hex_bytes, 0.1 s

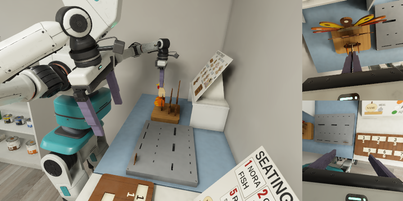R -107 250 468, 22 95 21, -20 25 -95, 128. L 91 352 1107, 4 100 -1, -18 0 -98, 4. Base. Camera 531, 3 39 92, 100 -7 0

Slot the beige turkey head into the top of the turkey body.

8008008008008008000007FD7FD822800800800FFF800800800
